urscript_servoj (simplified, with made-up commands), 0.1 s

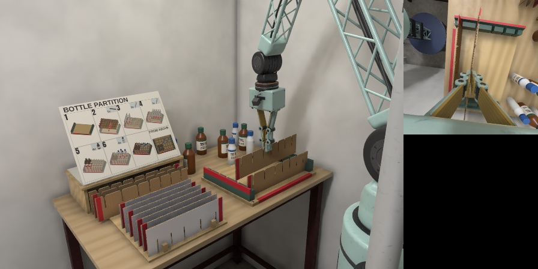R joints 18 28 125 -5 27 -103, 600 -196 163, 0 -4 -100, 100 0 0, 1. Torso joints 147. Camera -198 757 620, 75 -58 -31, -62 -78 -4
servoj([0.3079, 0.4868, 2.1795, -0.0913, 0.4677, -1.7967])
rq_move(253)
set_torso([0.147])

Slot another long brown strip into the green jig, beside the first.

servoj([0.3079, 0.5027, 2.1855, -0.0958, 0.4455, -1.7915])
rq_move(255)
